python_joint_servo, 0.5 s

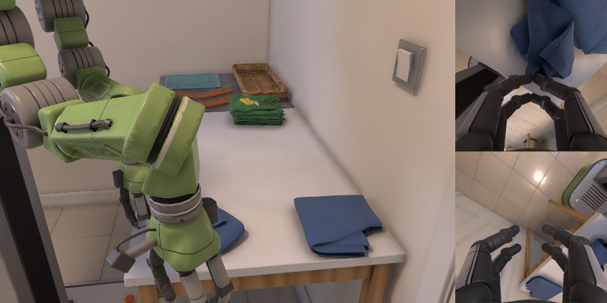R joints 49 -5 48 64 133 136 -43, 376 -514 929, 6 4 -100, -56 83 0, 36, tips 19 -26 147, 18 26 147, -18 26 146, -18 -26 147. L joints -63 5 27 62 142 115 -32, 279 -201 833, 0 -1 -100, 55 -84 0, 0, tips 19 8 144, 18 -6 142, -18 -5 142, -18 5 142. Torso joints 805. Base. Camera 383 -891 1336, 10 89 -45, 99 -12 -1
right.servo_j([0.859, -0.087, 0.838, 1.121, 2.327, 2.367, -0.751])
right.gripper.move(0.036)
right.move_thumb(0.019, -0.026, 0.147)
right.move_index(0.018, 0.026, 0.147)
right.move_middle(-0.018, 0.026, 0.146)
right.move_ring(-0.018, -0.026, 0.147)
left.servo_j([-1.104, 0.091, 0.469, 1.080, 2.485, 2.001, -0.551])
left.gripper.move(0.000)
left.move_thumb(0.019, 0.008, 0.144)
left.move_index(0.018, -0.006, 0.142)
left.move_middle(-0.018, -0.005, 0.142)
left.move_ring(-0.018, 0.005, 0.142)
torso.move(0.805)
base.move(0.000, 0.000, 0.000)

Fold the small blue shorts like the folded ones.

right.servo_j([0.744, -0.230, 0.865, 1.247, 2.279, 2.388, -0.641])
right.move_thumb(0.018, -0.026, 0.147)
right.move_middle(-0.018, 0.027, 0.146)
right.move_ring(-0.018, -0.027, 0.147)
left.servo_j([-1.058, -0.083, 0.563, 1.219, 2.435, 2.093, -0.665])
left.move_thumb(0.019, -0.014, 0.130)
left.move_index(0.018, 0.025, 0.122)
left.move_middle(-0.018, 0.025, 0.122)
left.move_ring(-0.018, -0.025, 0.122)
